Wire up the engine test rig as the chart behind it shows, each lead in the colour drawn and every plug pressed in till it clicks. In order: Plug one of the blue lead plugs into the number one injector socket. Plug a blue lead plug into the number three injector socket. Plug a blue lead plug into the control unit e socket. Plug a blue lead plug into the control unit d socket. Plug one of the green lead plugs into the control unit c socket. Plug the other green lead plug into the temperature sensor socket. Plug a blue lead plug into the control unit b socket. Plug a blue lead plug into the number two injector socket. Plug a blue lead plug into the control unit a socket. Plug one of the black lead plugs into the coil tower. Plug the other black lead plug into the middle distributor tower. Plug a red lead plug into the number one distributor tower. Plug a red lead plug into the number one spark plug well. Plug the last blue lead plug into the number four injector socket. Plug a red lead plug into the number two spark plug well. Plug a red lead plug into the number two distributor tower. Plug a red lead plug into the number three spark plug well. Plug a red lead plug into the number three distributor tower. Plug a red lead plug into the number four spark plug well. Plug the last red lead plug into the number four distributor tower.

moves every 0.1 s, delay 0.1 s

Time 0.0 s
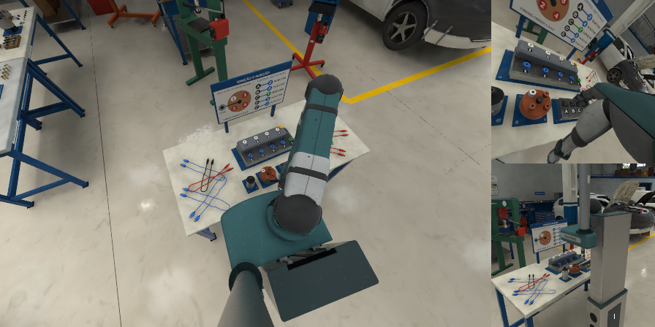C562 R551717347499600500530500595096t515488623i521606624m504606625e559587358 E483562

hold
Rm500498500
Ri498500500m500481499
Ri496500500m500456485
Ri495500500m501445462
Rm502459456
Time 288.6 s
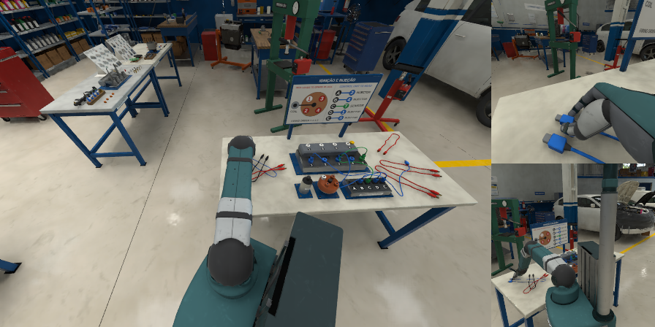C546 R498700479454576545570500571006t516532625i515562626m506543574e500600370 E435546

Rt500509497i502491497m500500497
Rt500511497i502490497
Rm500500497
R500500500m500500497
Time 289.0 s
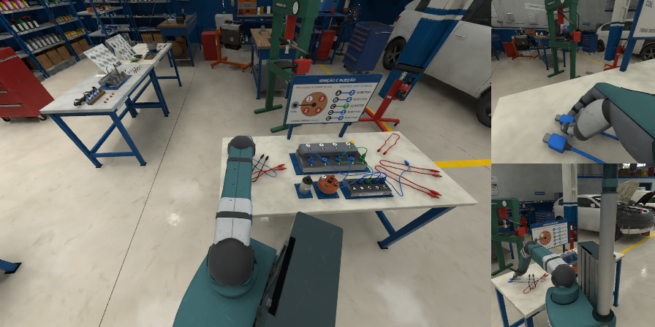C546 R498700479454576545570500571005t516533624i516561625m506544570e499600370 E435546

Rm500500497
R500500500t500508498i501492498m500500497
Rt499505499i500495499m500500497
Rt499504499i500496499m500500497
hold
R500500499503502503500
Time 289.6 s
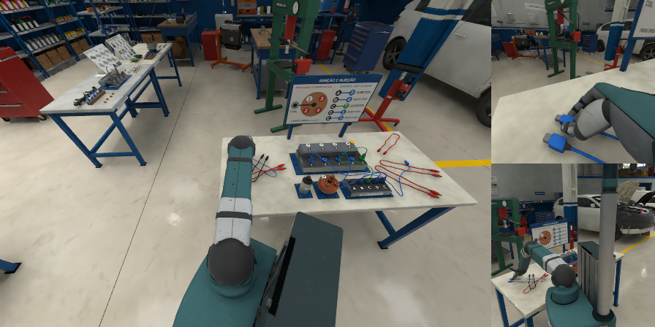C546 R498700478454576545570500571005t516532624i516561626m506544566e499600370 E435546

R500501498507505507500m500500501
R500502498510506509500
R500503498510506509500
R501504498510506509500
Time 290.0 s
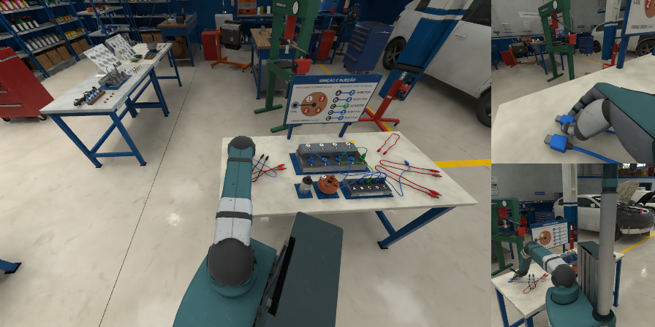C546 R498700478451567555575500567005t515532624i516562626m506544567e500602370 E435546

R501505498510505508500t501505498i501494498
R500504499506503505500t501506498i501493498m500500499
Rt501508498i501493498m500501498
Rt500509498i501492498
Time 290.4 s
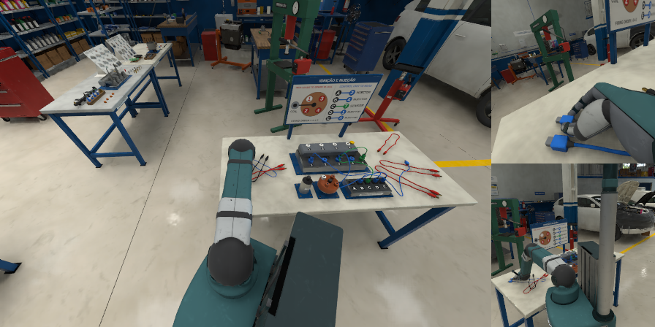C546 R498701478449556565578500562005t516533624i516561625m506544566e500605370 E435546

R500501500500500500500i501491497m500501498
Rt500509497m500500498
hold
Rt501512496i502488496
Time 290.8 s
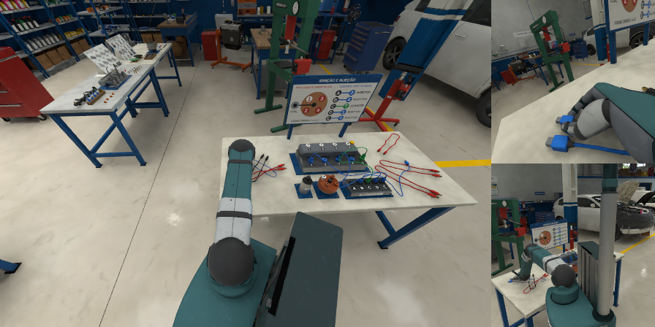C546 R498701478449556565578500562004t516533624i516561625m506545564e500605370 E435546

Rt501521492i503480492
Rt502526490i504475490
R500500500
R500498500i504475489
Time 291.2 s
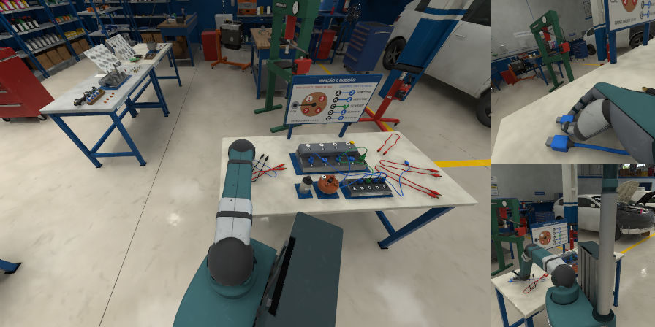C546 R498701478449556565578500562003t517534624i518561626m506545563e500605370 E435546

R500494500t502522491i502477490
R500490500t502514495i499484494m500501499
R500484500t503510497i496488496
R500478500t506510497i495488495
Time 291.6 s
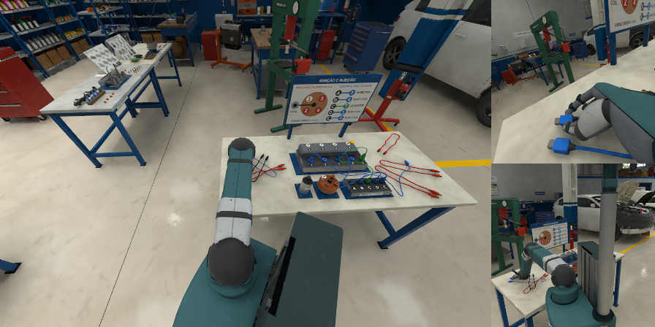C546 R498697478449556565578500562004t514534624i518561626m506545562e500601370 E435546

R500472500i499489496
R499471500
R499480501
hold
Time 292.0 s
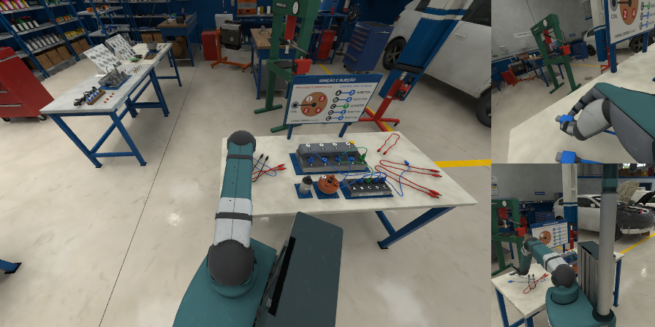C546 R498687478449556565578500562005t519533624i515561625m506546562e499593368 E435546

Rt500511497
hold
hold
R492488515501496494500
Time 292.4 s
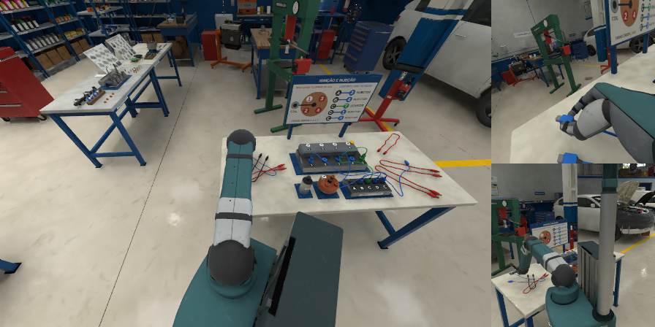C546 R498687478449556565578500562005t518533624i515561625m506546562e499592368 E435546

R485476530501492488500t499512496
R481468537501489484500t499513496i502488496
R482466535501489483500t500516495i503485495
R485461530502489482500t501518493i503482493
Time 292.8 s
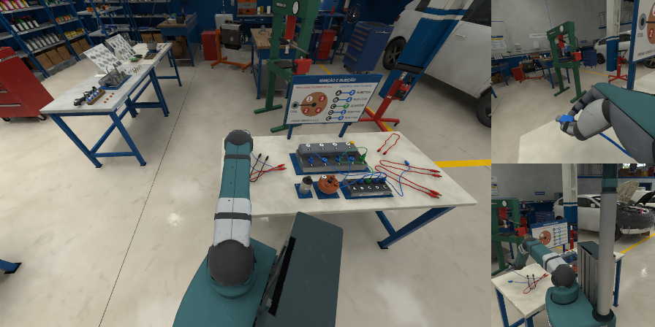C546 R492677489452564560570487571005t517533624i515561625m506546562e497594368 E435546

R488455523503490481500t501521492i503480492
R494451513503490481500t501519493i503481493
R498449505503491481500t500510497i502489496
R500447499503492481500
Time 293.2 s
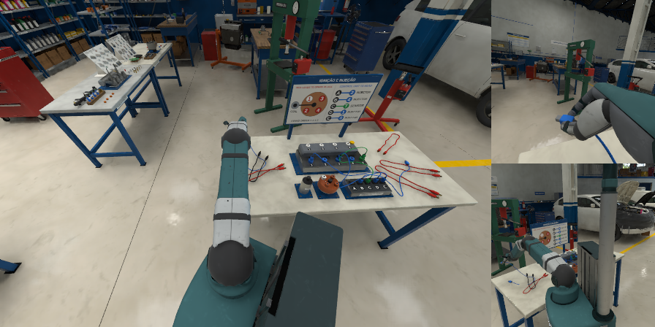C546 R489657498464575556550466579005t518534624i516561625m506546562e495588367 E435546

R501448497503492482500
R502449496503493482500
R502449496503493482500
R502449496503493481500
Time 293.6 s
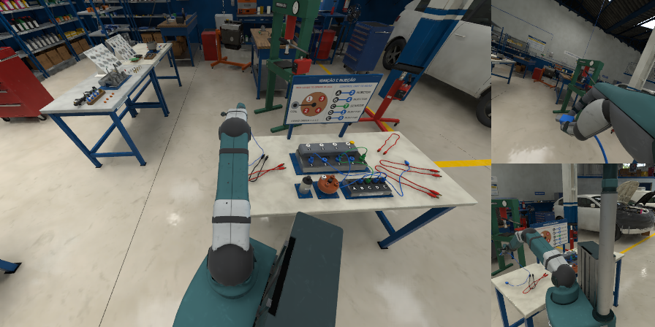C546 R490639496476580556533453582005t517533624i516561625m506546562e495578363 E435546

R502452496503493482500
R501469497501496489500
R500488499500498496500
Rt499511497
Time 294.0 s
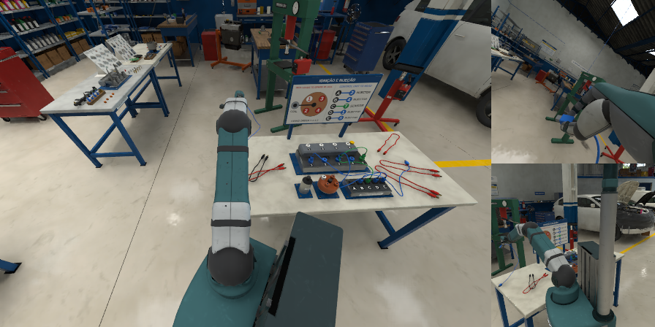C546 R491622495489582557517445582005t517533624i516561625m506546562e495569358 E435546

R500501501500500500500
hold
hold
hold
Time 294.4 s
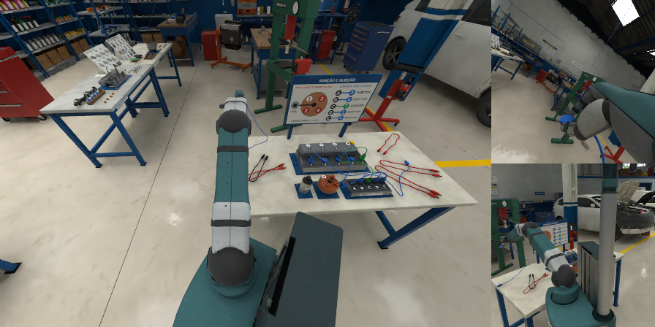C546 R491623495489582557517445582005t517533624i516561625m506546562e495569358 E435546

hold
R500500499
hold
hold
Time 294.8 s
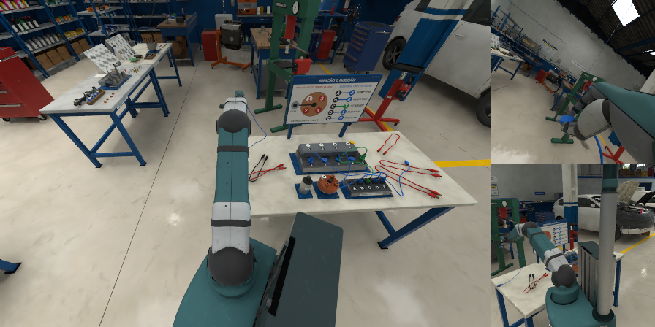C546 R491623495489582557517445582005t516533624i516561625m506546562e495569358 E435546

hold
hold
hold
hold
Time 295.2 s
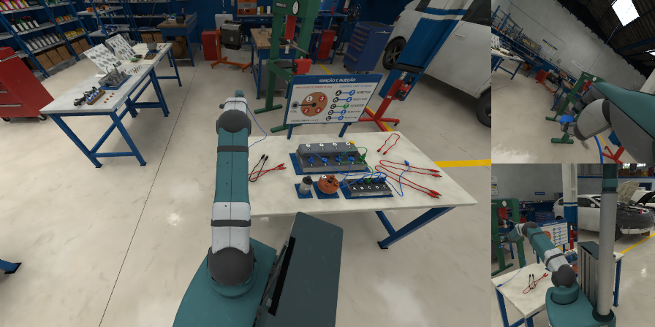C546 R491623495489582557517445582005t516533624i516561625m506546562e495569358 E435546

hold
hold
hold
hold
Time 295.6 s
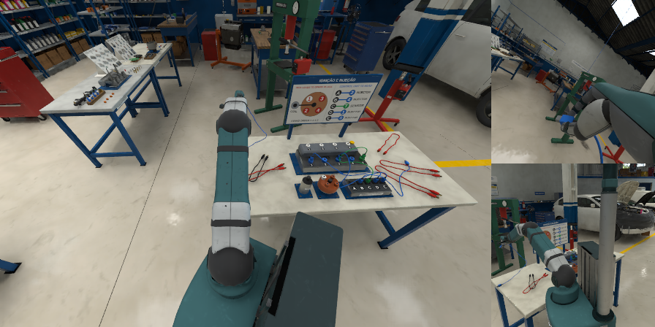C546 R491623495489582557517445582005t516533624i516560625m506546562e495569358 E435546

hold
hold
Rt501513496
hold
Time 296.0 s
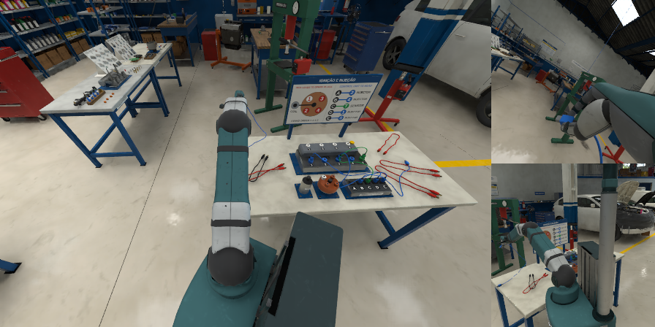C546 R491623495489582557517445582005t516533624i516560625m506546562e495569358 E435546

hold
hold
hold
hold
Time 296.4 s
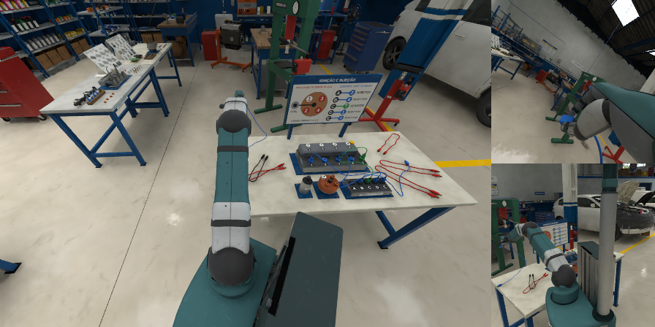C546 R491623495489582557517445582005t516533624i516561625m506546562e495569358 E435546

hold
hold
hold
hold
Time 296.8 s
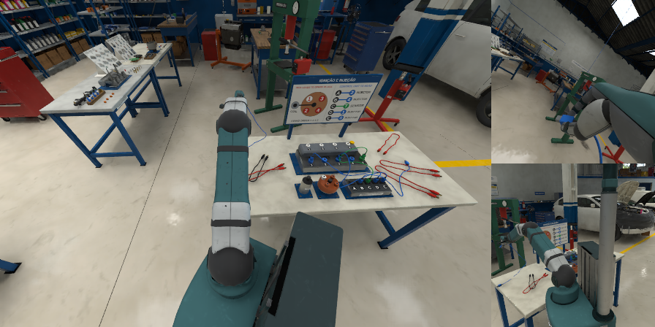C546 R491623495489582557517445582005t516533624i516561625m506546562e495569358 E435546

hold
hold
hold
hold
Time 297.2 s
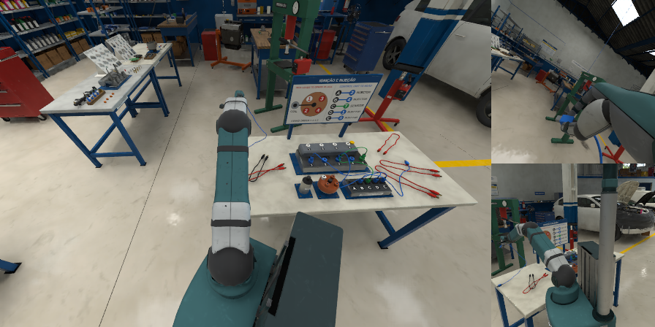C546 R491623495489582557517445582005t516533624i516561625m506546562e495569358 E435546

hold
R520504491498501496500
R541509482497503493500
R552511478496504491500t501514496i502488497
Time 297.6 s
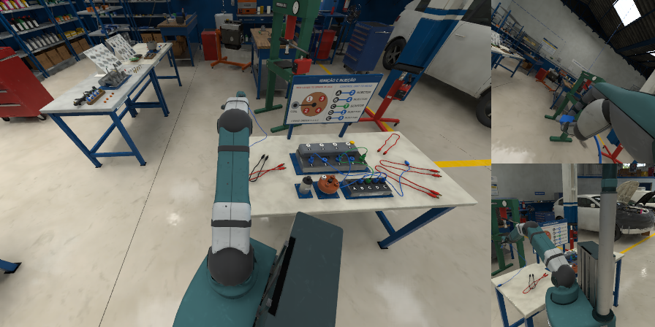C546 R496624493492583555516446583005t516533624i516561625m506546562e496568357 E435546

R551511478496504491500t501517494i502486495
R551512478495504491500t502519493i503483494
R553512478495504492500t501517494i502484494
R553511478495504492500t501512496i502487496
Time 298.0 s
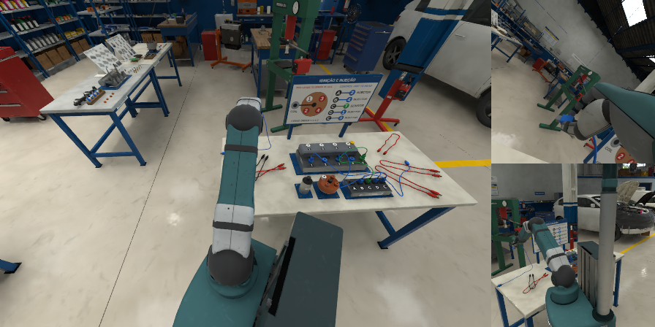C546 R517629483505586551514449585004t517534624i516561625m506546562e502562353 E435546

R552511478495504492500
R552511478494504492500t500511496i502489496
R553512478494504492500
R553512478494504492500
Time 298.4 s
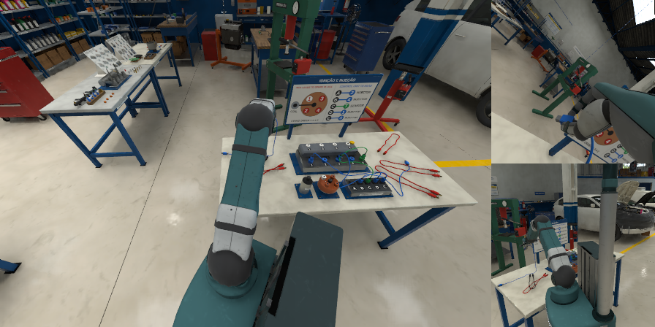C546 R541635473519588543513454588005t517533624i516561625m506546562e511560349 E435546

R553513478494504492500
R553512478493504493500
R553512478493504493500t501513496i502488496
R553512478493503493500t500512497i501489497
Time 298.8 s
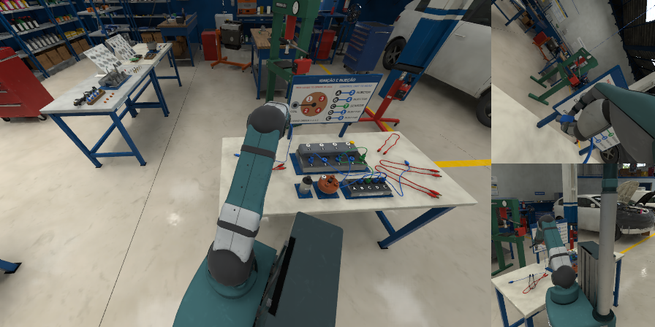C546 R563640464530589534514461591005t517533624i516561625m506546562e518561347 E435546

R553512477493503493500t501513496i502488496
R553512477493503494500t500513496
R553512478493503494500i502487496
R553512478493503494500
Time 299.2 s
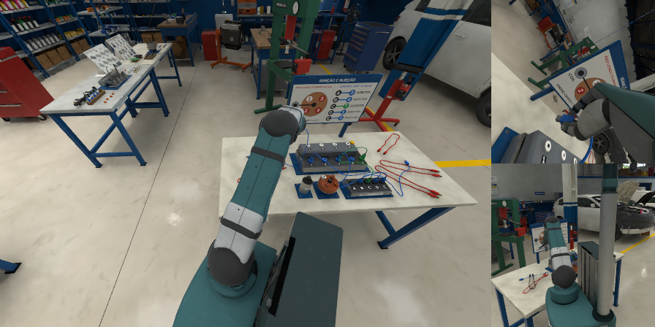C546 R584645455539589523515469594005t517533624i516561625m506546562e526564346 E435546

R553511478493503495500t500515495i502485495
R553512477493503495500t501518494i503482494
R550511479494502495500t502521492i504480492
R532507486496501497500t502523491i504477491
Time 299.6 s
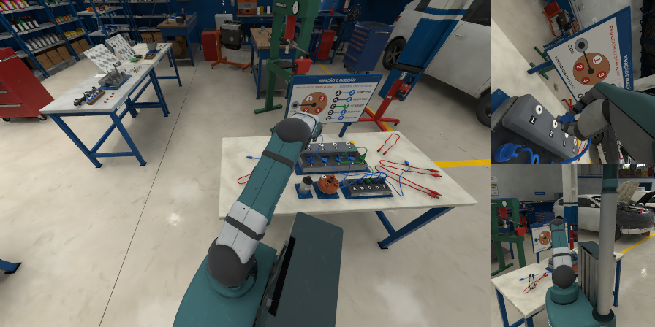C546 R605650446546588513516477596004t517534624i516561625m506546562e535569345 E435546

R513502493t501521492i503479492
R502499498t502523491i504477490
R501499499500500499500t501516494i503484494
Rt500511497i501489497
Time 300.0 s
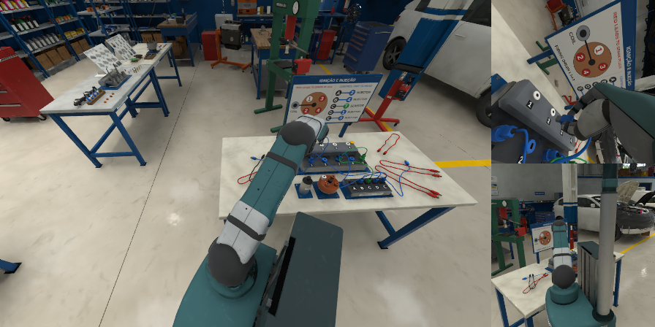C546 R609650444547587511517479596004t516534624i520561625m506546562e536570345 E435546

R500500500500500500500t501511497i498489496
hold
hold
hold
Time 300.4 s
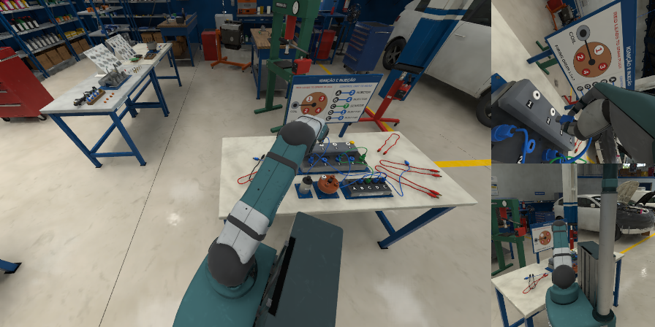C546 R609650444547587511517479596005t516533624i516561625m506546562e536570345 E435546

B499500501
B491500509
B476499525
R501500500 B460499542
